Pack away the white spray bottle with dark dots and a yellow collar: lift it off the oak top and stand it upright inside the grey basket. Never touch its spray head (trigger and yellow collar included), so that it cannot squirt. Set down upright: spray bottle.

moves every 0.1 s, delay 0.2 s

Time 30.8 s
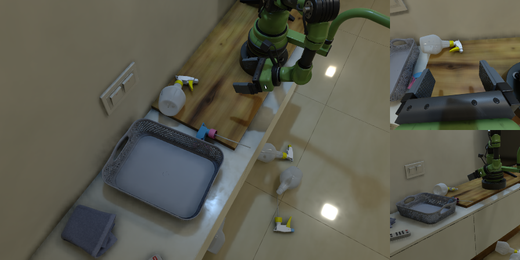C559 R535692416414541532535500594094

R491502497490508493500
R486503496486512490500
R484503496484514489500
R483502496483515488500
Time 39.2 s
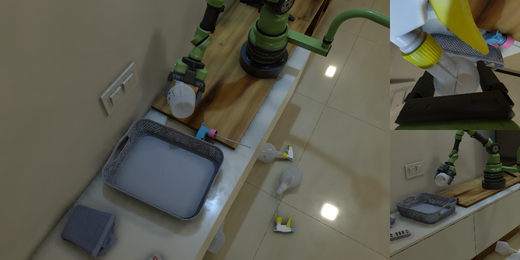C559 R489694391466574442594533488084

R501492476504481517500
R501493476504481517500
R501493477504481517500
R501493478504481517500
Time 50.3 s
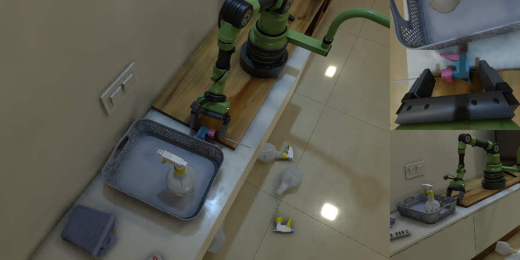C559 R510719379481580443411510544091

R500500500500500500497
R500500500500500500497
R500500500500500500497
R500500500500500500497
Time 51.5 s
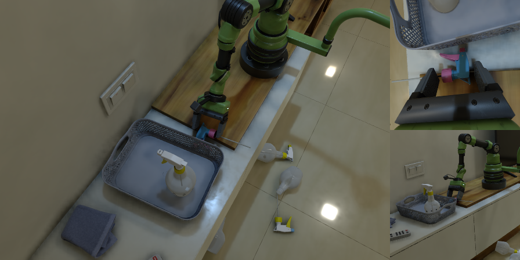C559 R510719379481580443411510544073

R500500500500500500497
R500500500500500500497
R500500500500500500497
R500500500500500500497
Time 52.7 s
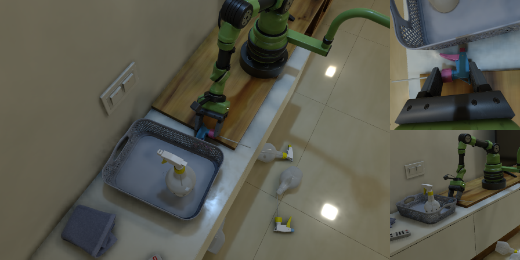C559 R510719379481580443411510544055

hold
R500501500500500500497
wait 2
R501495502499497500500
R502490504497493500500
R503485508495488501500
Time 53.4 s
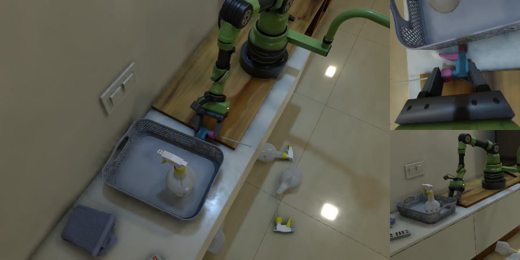C559 R510719379481580443411510544054

R504484512492484501500
R505486516491481501500
R506490519489479501500
R507495521489478501500
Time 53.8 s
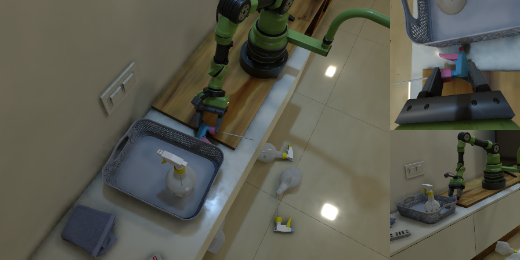C559 R511714383490575435405512529054

R507500521489478501500
R507504519490479501500
R506507516491481501500
R505509512492484501500
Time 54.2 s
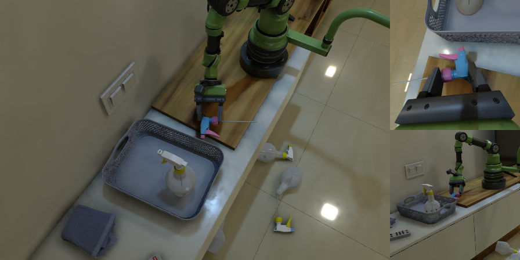C559 R513713388504568427401513507054

R503510509494487501500
R502512507
R501513505498496500500
R501511504
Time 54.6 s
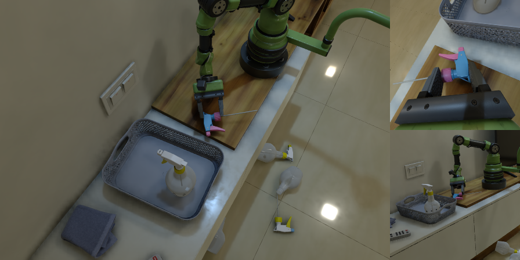C559 R514716392516562423401511488054

hold
hold
hold
hold
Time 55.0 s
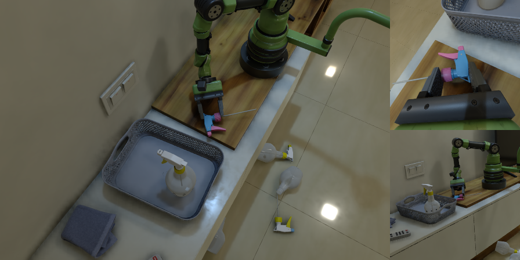C559 R514719393518560422402511486054

R500502500501500500526
hold
hold
hold
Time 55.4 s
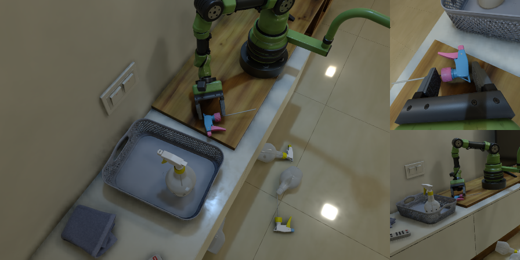C559 R514719393518561423402511486080

R500495502
R499488505
R498476509
R497464512
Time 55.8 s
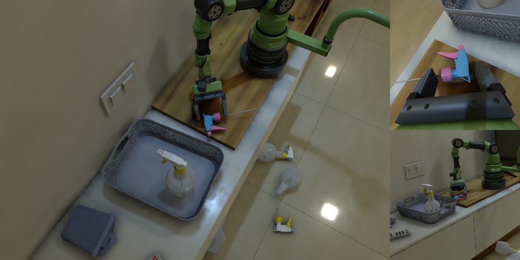C559 R514718394518561423402511486080

R497454512
R498449511
R498450508
R499454506
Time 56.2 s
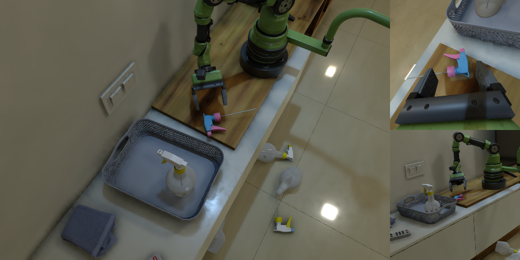C559 R513705398518561423402511486080

R500465504
R500478502
hold
hold
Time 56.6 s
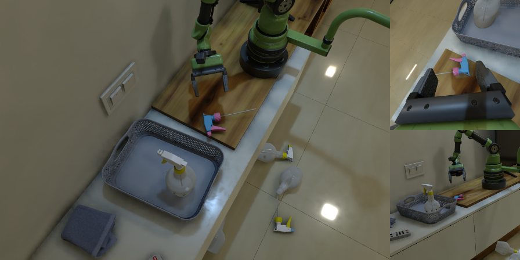C559 R513693399518561423402511486080

hold
hold
R500500500
hold
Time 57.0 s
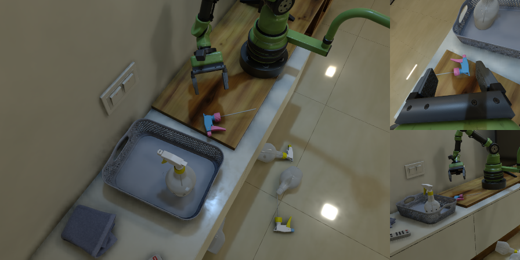C559 R513692399518561423402511486080

hold
hold
hold
hold
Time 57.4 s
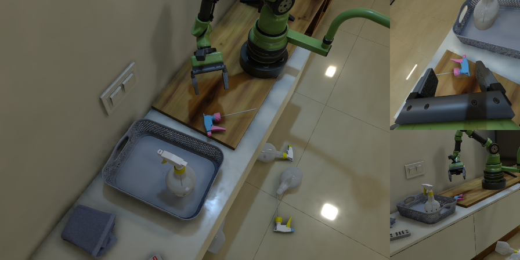C559 R513692399518561423402511486080

hold
hold
hold
hold
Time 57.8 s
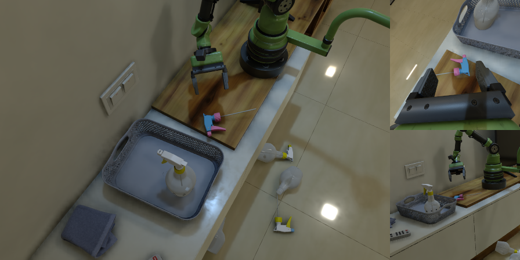C559 R513692399518561423402511486080

done
